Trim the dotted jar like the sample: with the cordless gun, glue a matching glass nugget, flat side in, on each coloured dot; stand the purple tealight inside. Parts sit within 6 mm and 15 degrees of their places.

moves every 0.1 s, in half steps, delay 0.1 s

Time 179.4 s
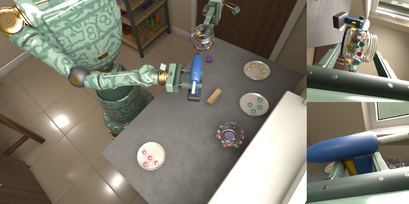C558 R524653365598500480480500402051e398649381 L534640417457521412490402482076e512616520

L491500484
L492498490
L495498494
hold
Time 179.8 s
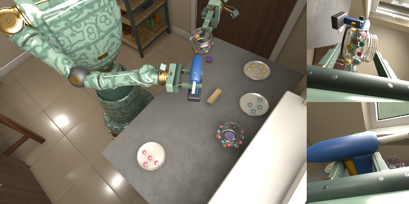C558 R524653365598500480480500402051e398649381 L532641413457521412490402482076e513619519

hold
hold
R499498502500500500490
R499498502500500500490
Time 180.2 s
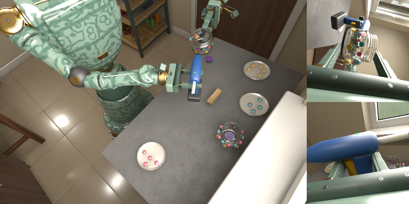C558 R524653365598500480480500402048e398649381 L532641413457521412490402482076e513619518

R498498499500500500490
hold
hold
R499496502
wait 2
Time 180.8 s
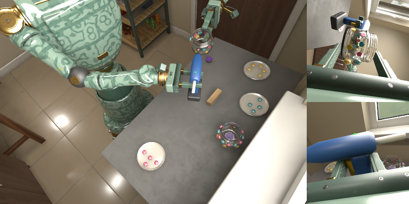C558 R524653365598500480480500402044e398649381 L532641413457521412490402482076e513619518

hold
R497498500501500498510 L501496508
R497498500501500498504 L505496518502500501500
R498494499 L502502536504500501500
R496488495 L493516551508498496500
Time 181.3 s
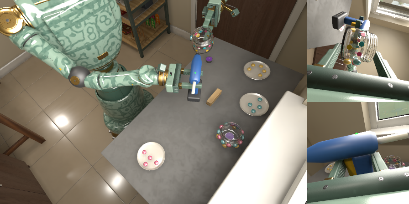C558 R524653365598499481481501402050e398649381 L533641415457521412491402481076e512618519

R495482489 L471540565516498491500
R491476484e498494486 L447562575525500488500e494356515
R486466478e487484459 L433582582532498486500e489368502
R482458473e482472439 L425592589536496484500
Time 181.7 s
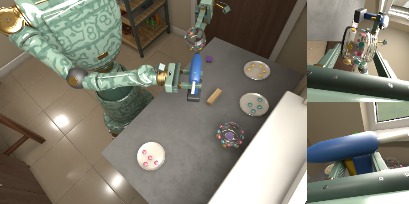C558 R523649363598499480480501402050e397648378 L526652429460537416484407467076e511596525

R477448467e476464432 L420598593537498482500
R472438466e474458436 L419596592537498482500
R465430466 L419596592536498484500
R464426465 L420596590537498485500
